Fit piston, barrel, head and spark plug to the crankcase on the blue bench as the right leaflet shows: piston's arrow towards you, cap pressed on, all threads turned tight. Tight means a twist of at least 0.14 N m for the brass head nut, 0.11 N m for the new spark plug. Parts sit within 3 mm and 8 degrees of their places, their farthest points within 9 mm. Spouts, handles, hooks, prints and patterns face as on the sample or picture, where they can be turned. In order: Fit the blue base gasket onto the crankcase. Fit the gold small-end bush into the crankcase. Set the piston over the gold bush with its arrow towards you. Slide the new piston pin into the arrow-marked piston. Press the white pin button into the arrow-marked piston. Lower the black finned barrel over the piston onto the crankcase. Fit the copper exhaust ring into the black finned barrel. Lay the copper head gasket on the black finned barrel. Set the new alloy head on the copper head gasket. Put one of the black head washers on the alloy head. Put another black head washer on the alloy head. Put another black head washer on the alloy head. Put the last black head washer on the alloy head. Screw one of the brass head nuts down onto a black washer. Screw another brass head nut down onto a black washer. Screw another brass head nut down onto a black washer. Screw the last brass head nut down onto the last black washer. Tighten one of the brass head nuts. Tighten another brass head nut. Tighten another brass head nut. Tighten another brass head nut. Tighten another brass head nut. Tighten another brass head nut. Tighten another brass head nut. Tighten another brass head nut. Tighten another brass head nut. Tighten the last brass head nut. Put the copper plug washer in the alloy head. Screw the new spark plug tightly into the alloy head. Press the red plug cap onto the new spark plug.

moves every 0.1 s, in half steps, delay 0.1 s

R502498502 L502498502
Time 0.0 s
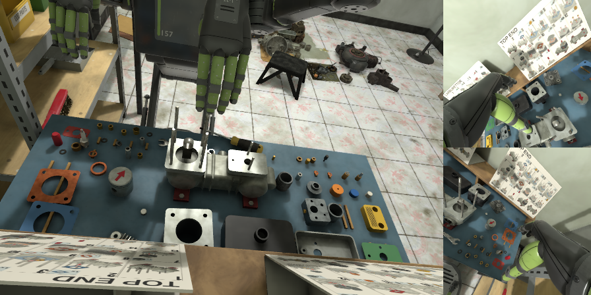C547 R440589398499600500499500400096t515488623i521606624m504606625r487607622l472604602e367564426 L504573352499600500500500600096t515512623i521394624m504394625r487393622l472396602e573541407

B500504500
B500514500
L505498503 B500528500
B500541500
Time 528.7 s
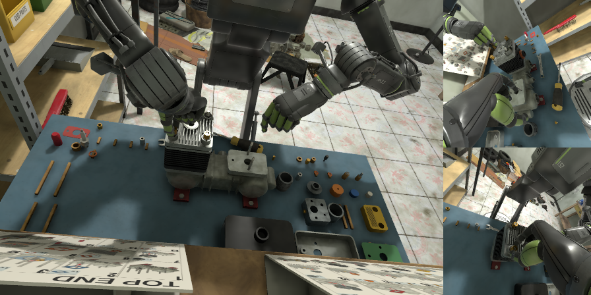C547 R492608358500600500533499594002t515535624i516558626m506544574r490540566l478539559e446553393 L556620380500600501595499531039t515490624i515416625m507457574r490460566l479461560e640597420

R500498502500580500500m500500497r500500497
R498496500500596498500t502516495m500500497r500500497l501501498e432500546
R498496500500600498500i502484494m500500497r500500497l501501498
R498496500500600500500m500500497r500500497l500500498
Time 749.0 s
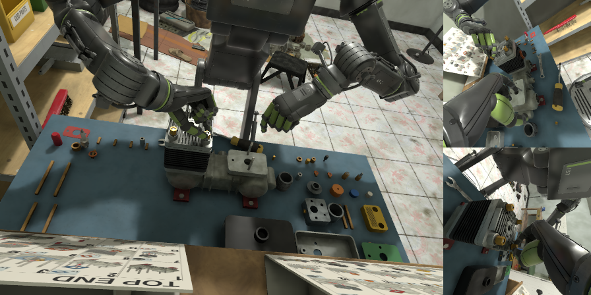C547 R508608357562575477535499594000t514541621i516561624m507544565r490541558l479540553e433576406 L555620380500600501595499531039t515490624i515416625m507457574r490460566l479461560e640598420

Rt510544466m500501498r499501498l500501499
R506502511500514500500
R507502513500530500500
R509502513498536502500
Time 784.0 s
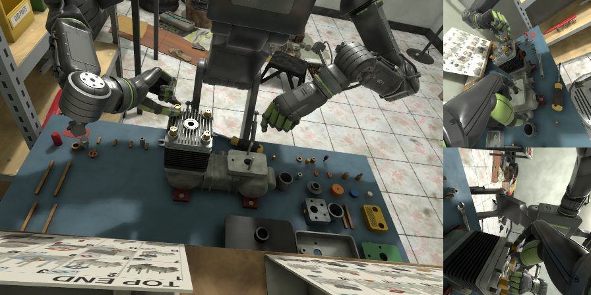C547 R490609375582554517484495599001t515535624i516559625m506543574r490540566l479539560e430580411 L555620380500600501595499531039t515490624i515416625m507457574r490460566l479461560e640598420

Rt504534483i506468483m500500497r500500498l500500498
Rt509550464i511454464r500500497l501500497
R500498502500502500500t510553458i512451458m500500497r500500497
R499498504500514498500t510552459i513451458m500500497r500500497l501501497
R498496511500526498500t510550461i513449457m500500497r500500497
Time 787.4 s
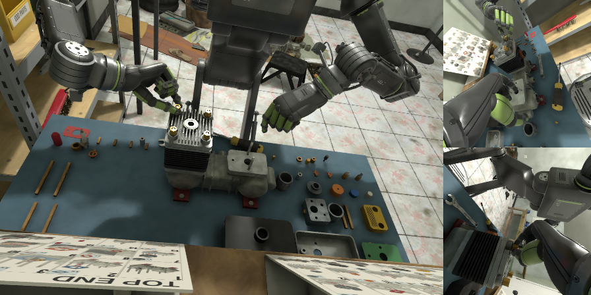C547 R491609375580554472536495593000t513539623i516559623m506545562r490543556l478542551e414577432 L556620380500600501595500531039t515490624i515416625m507457574r490460566l479461560e640598420

R494494509500502500500t515551458i513451464
hold
Rt512544471i509460476
Rt504516494i503484495
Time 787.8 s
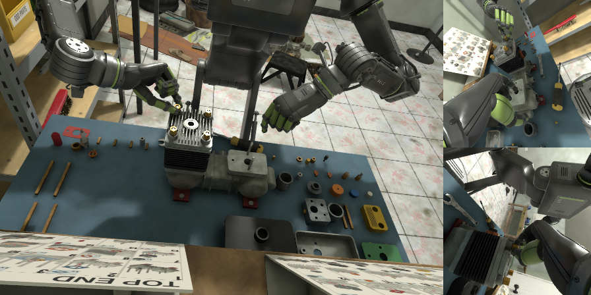C547 R491609375579554471537495593000t514539623i516560623m506545562r490543556l478542551e414577432 L556620380500600501595499531039t515490624i515416625m507457574r490460566l479461560e640598420

Rt500499500i500501500
R495496507t500499499i499505500
Rt500498499i499507500
Rt501491499i499510501m500499505r500498504l500498504
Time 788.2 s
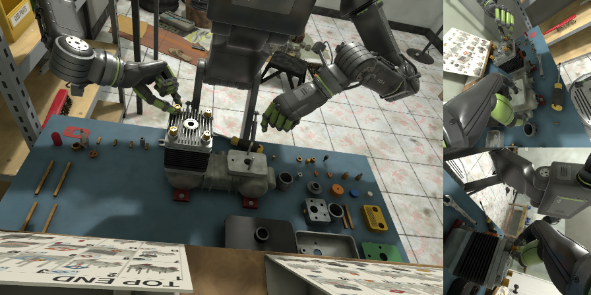C547 R490609376579554471538495592004t513534624i516560623m506545562r490543556l478542551e413577433 L555620381500600501595499531039t515490624i515416625m507457574r490460566l479461560e640598420

Rt502490500i499506502m500498507r500499503l500499503
Rt502493501i499501502m500498508r500498506l501498505
Rt501498501i500498501m500500506r500499504l501500503
R504498499t500501501i500498500m500500502r500500504l500500503
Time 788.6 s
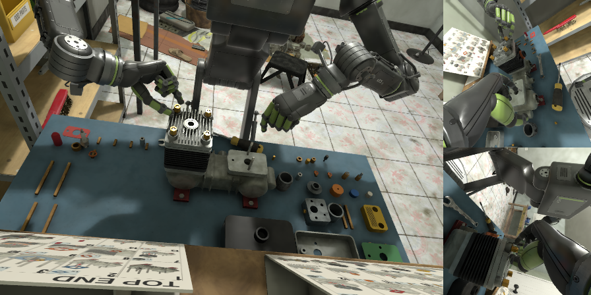C547 R490609377579554471538495592016t515524624i515569625m506542570r490541561l478540556e413577433 L555620380500600501595499531039t515490624i515416625m507457574r490460566l479461560e640598420

Rm500500502r500500502l500500502
R506498501t500501500m500500502r500500502
Rr500500502l501500501
R504498501m500501501r500500502l501500501
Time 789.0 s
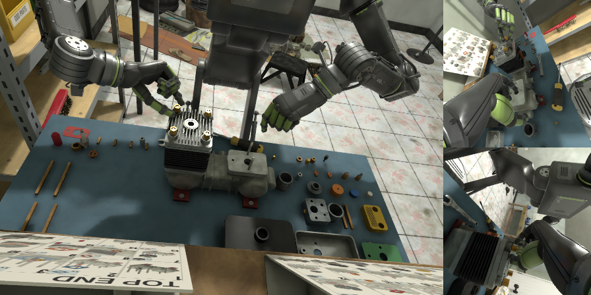C547 R491609376579554471538495592015t515525624i515567625m507542573r490541564l478540558e414577433 L555620380500600501595499531039t515490624i515416625m507457574r490460566l479461560e640598420

R502496502m500501501r500499501
R502490502r500499501l500499501
R500482502
R500478502
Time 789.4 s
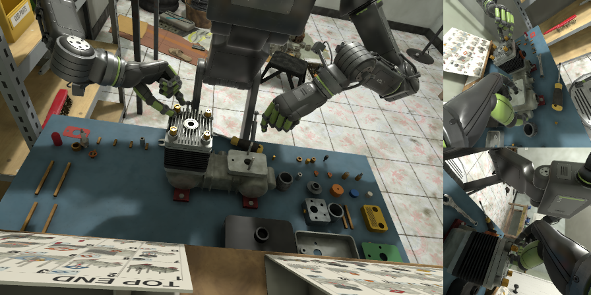C547 R491608376579554471538495592015t515526624i515567625m507543574r490540566l479539559e413577432 L555620380500600501595499531039t515490624i515416625m507457574r490460566l479461560e640598420

R502476502
R502484502
hold
hold
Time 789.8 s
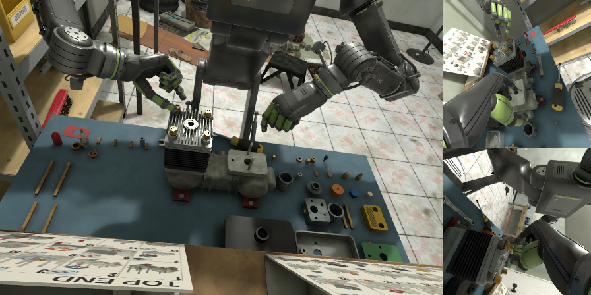C547 R491604376579554471538495592015t515526624i515567625m507543574r490540566l479539560e413576432 L555620380500600501595499531039t515490624i515416625m507457574r490460566l479461560e640598420

R525498503500502500500e501498496
R547498503500506500500t501510498i501491498m500500499r500500499l500500499
R562496502500508500500t500503500i500498500m499500500r500501500l501500500
R566498503500506500500t501513497i502488497m500500499r500500499l500501499
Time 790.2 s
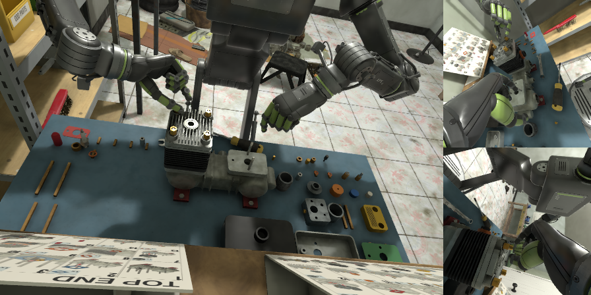C547 R497604376578554469540495591008t515530624i516563624m507543574r490540566l478539559e414577430 L555620380500600501595499531039t515490624i515416625m507457574r490460566l479461560e640598420

R558498503498506500500t500499500i500501500m500500501r500500501l500500501
R545498501498506500500t500496501i499504501
R525498501
hold
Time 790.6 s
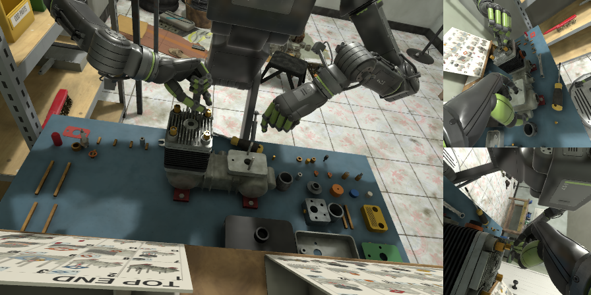C547 R508605376577554465544495590008t515531624i516563625m506543575r490540566l478539560e417579428 L555620380500600501595499531039t515490624i515416625m507457574r490460566l479461560e640598420

hold
hold
hold
hold
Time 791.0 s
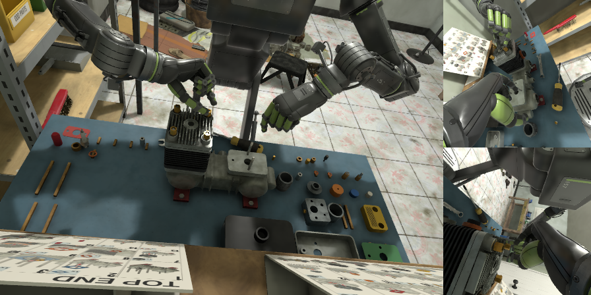C547 R508605376577554465544495590010t515529624i515565625m506544575r490540567l478539560e417579428 L555620380500600501595499531039t515490624i515416625m507457574r490460566l479461560e640598420

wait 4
R500506502
R500514502
R500518502
R500518502e500502500
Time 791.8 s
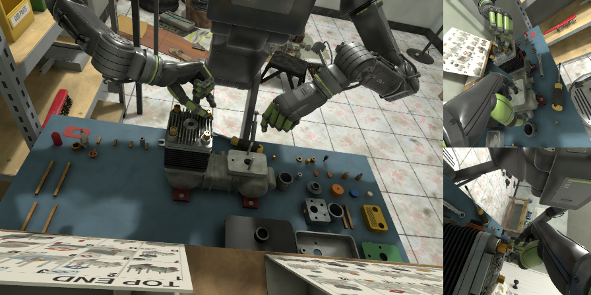C547 R508607376577554465544495589010t515529624i515565625m506544575r490540567l478539560e417580428 L555620380500600501595499531039t515490624i515416625m507457574r490460566l479461560e640598420

R501510504
R501502504
hold
hold
R502498500t500506500i500496500
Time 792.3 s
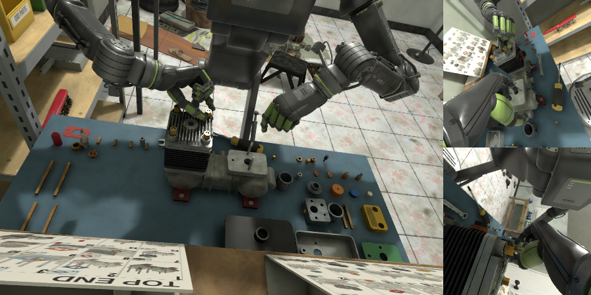C547 R508609376577554465544495589010t515529624i515565625m506544575r490540567l478539560e417580428 L555620380500600501595499531039t515490624i515416625m507457574r490460566l479461560e640598419

hold
R502498502t500505500i501496500
Rt500504500i501496500
Rt500504500i501496500
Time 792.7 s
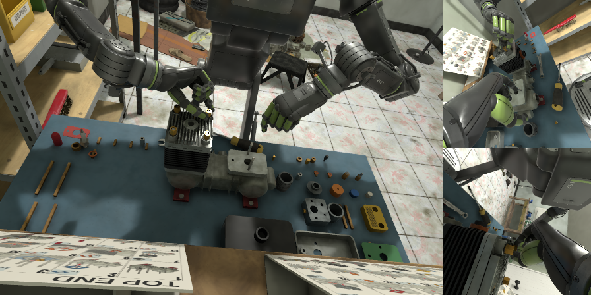C547 R508609376577554465544495589003t515534624i516561625m506543575r490540567l478539560e417580428 L555620380500600501595499531039t515490624i515416625m507457574r490460566l479461560e640598419

Rt500501500i500499500
Rt502523490i503478490m500500498r500500498l500501498
R502498502t506544474i509459473m500500497r500500497l501500497
Rt510554457i513450456m500500497r500500497l501500497
Ri513451457m500500497r500500497l501501497
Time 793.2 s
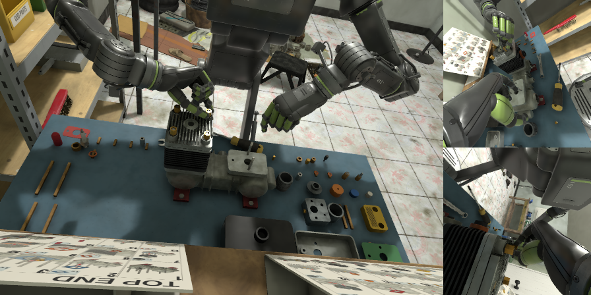C547 R508609376577554465544495589000t515537624i516558625m506544572r490540564l479539558e417580428 L555620380500600501595499531039t515490624i515416625m507457574r490460566l479461560e640598419

Rt510552459i514450457m500500497r500500497l501501497
R504496509502502500500t510548462i514447456m500500497r500500497
R505496513502514500500t509547463m500500497r500500497l500500498
R505496515500526500500
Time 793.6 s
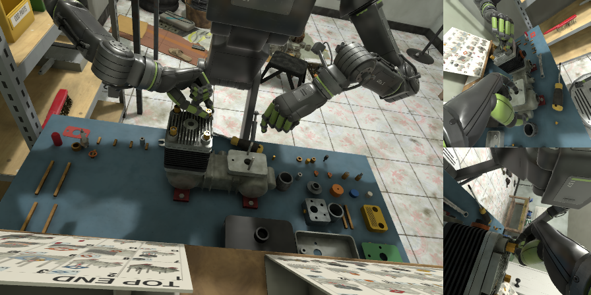C547 R508609375575554461549495587000t515541622i516562624m507544568r490540560l479540554e416580429 L555620380500600501595499531039t515490624i515416625m507457574r490460566l479461560e640598419

R505496517500532500500m500500497r500501497l500500498
R505496515500530500500
R503496514500518500500t511548462i514447457m500500497r500501498l500501498
hold
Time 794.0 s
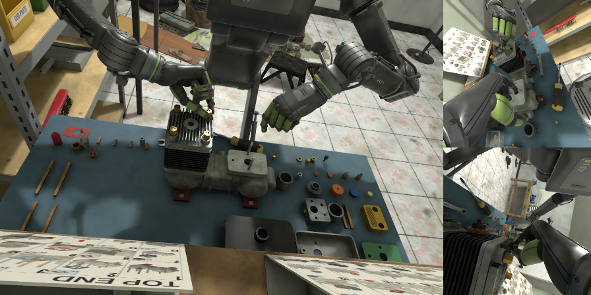C547 R508609376566554447565495576000t513540623i516561623m507544565r490541557l479540552e412578436 L555620380500600501595499531039t515490624i515416625m507457574r490460566l479461560e640598420

R502494512500502500500
Ri514447459m500501498r499501499l500501499
hold
hold
R500496512500504500500
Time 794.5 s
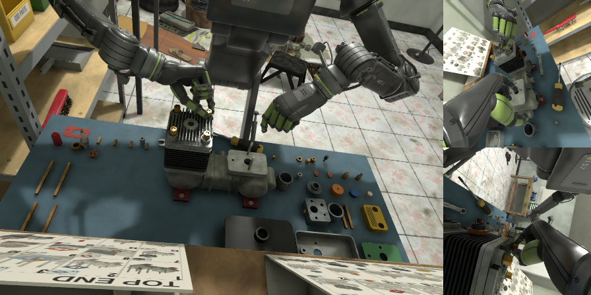C547 R508609376565554447566495575000t513540623i516561623m507545563r490542556l478542551e412577436 L555620380500600501595499531039t515490624i515416625m507457574r490460566l479461560e640598420

R501494514500506500500
R501494514500506500500
hold
hold
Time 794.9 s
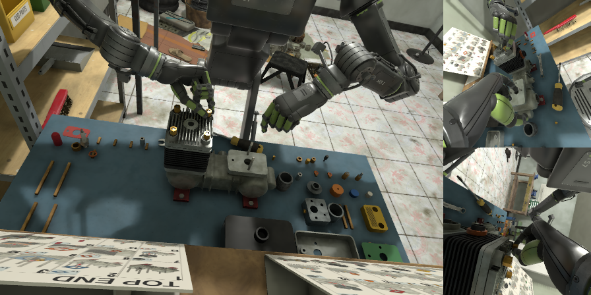C547 R508609376563554444569495573000t513540623i516561623m507545562r490542556l478542551e411577437 L555620380500600501595499531039t515490624i515416625m507457574r490460566l479461560e640598420

R501494514500508500500
R503494516500516500500
R503494514500514500500
Rt513549461r500501500
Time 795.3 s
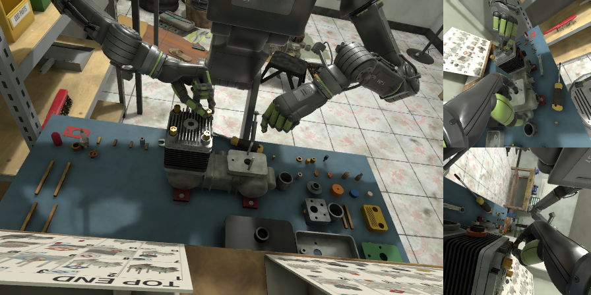C547 R508609376559554440574495567000t513540623i516561623m507545562r490542556l478542551e410576439 L555620380500600501595499531039t515490624i515416625m507457574r490460566l479461560e640598420

hold
hold
R504496511t506529485i506468485
R504496509t499500500i500499500r500499500
Rt500499499i500502500
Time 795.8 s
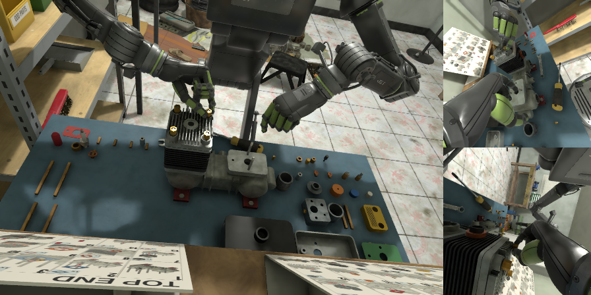C547 R509609376558554439574495567000t513537624i516559623m507545562r490543556l478542551e410576439 L555620380500600501595499531039t515490624i515416625m507457574r490460566l479461560e640598420

R501496504
Rt501504499
R502498502502496502500i500499500
R502496500507482507500t501505499i500496500
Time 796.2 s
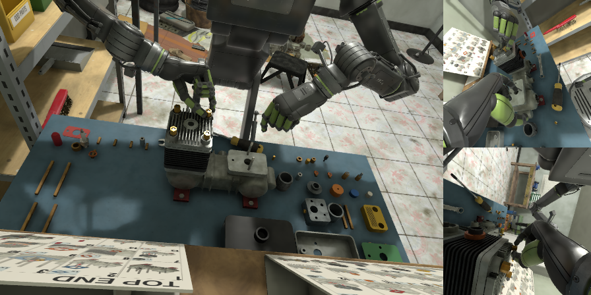C547 R508609377558554439575495566004t512535623i516562623m507545562r490542556l478542550e410576440 L555620381500600501595499531039t515490624i515416625m507457574r490460566l479461560e640598419

R500494498513466514500i500494500e522504447
R501492496516456519500t501506498
R501490494516458519500t503504500i500503501m499499512r500499510l501497509
R502492498509474513500t503507498i501499499m500499509r500499507l501498507
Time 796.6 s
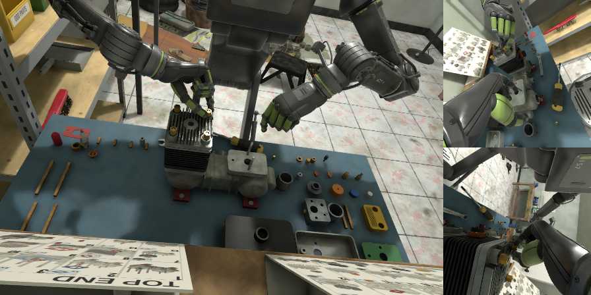C547 R508609376565566461555495583002t513535624i516560624m507545563r490541557l478542551e417577426 L555620380500600501595499531039t515490624i515416625m507457574r490460566l479461560e640598419

R502496502503490506500m500500503r500501501l500500502
Rt499504499i500497499m500500497r500500497l501500498
Rm500500497r500500497l500501498
Rt500512496i501491497r500501498l500501498
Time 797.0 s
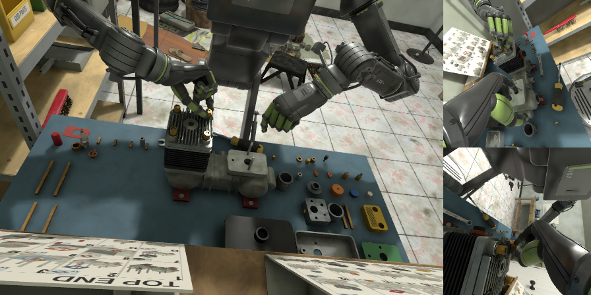C547 R508608376565569468549495587001t514536624i516561624m507544569r490541561l479540555e418577424 L555620380500600501595499531039t515490624i515416625m507457574r490460566l479461560e640598420

R502500502t504531486i505474488r500501499l500501499
R504502501t508548469i509459472m500501499
Rt511552459i512454462m500501498r500501498l500500499
Rt511552459i512454462m500500497l500501498
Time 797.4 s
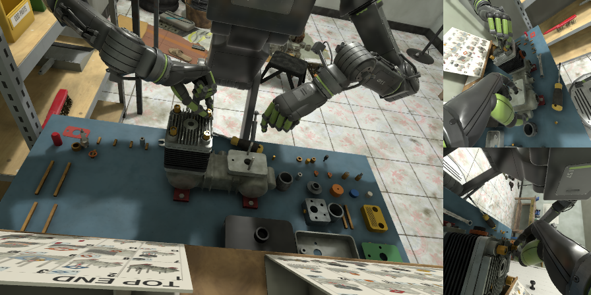C547 R508609376565569468549495587000t513538623i516559623m507544567r490542559l478541554e418577424 L555620380500600501595499531039t515490624i515416625m507457574r490460566l479461560e640598420

Rt511550461m500500497r500501498
Rt510548463i512451462r500501498
Rt510547464i512450461l500500499
hold
